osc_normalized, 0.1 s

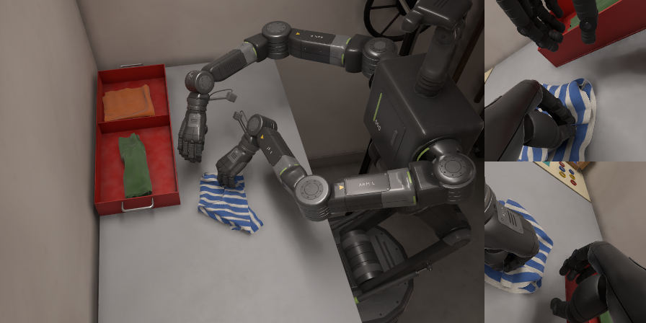R 581 -177 103, 4 10 -99, 37 92 10, 35, tips 15 22 124, 21 72 125, 4 72 125, -12 73 121, -28 75 109. L 505 -122 18, 7 2 -100, -93 -37 -7, 0, tips 15 -39 125, 21 -53 126, 6 -52 127, -13 -47 122, -28 -49 109. Base. Camera 647 752 1234, -13 -60 -79, -98 21 0

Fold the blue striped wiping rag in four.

[0.000, 0.000, 0.000, 0.000, 0.000, 0.000, 0.27, 0.000, 0.000, 0.000, 0.000, 0.000, 0.000, 0.000, 0.000, 0.000, 0.000, 0.000, 0.000, 0.000, 0.000, 0.000, -0.007, -0.002, 0.000, 0.002, 0.008, -0.014, 1.00, -0.009, 0.066, 0.046, 0.004, -0.061, 0.029, 0.001, -0.042, 0.016, 0.000, -0.027, 0.000, -0.004, -0.032, 0.009, 0.000, 0.000, 0.000]
